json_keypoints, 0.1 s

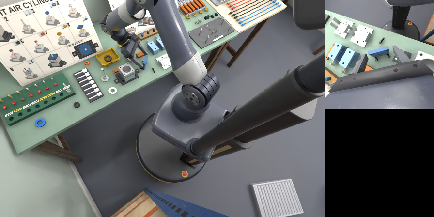R 387 -110 857, -65 -20 -74, -30 96 0, 76. Base. Camera 76 396 1608, 10 -40 -91, -85 -52 13
{"arm": {"points": [465.1, -86.1, 945.4, 401.5, -155.7, 857.0, 373.3, -64.4, 857.1]}, "base": [0.0, 0.0, 0.000]}

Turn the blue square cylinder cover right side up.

{"arm": {"points": [463.8, -87.5, 937.1, 400.2, -157.0, 848.7, 372.0, -65.7, 848.8]}}
